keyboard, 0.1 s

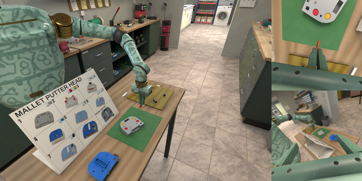R -590 191 276, 86 26 43, 40 14 -90, 110. L 29 555 698, 2 100 -4, -86 4 51, 4. Base. Camera 622, -1 56 83, 100 1 0

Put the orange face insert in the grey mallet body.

L> a5 r1 s21 e2 x3
